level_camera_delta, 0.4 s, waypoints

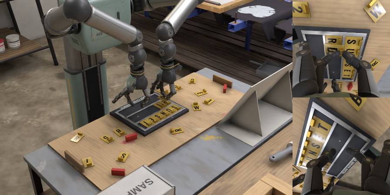R -67 899 1460, -4 100 0, -97 -4 22, 26, tips 0 -23 145, 23 102 129, 0 21 146, -23 99 132. L 67 901 1525, -1 100 3, 65 3 -76, 3, tips 0 11 144, 23 -87 141, 0 -9 146, -23 -78 145. Base. Camera 987, -2 51 86, 100 3 0

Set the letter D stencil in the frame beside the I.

R383500439500428501501t500500500i500500500m500500500r500503497 L456516467500496500497t500482490i500498499m500529483r500500500 B500500500
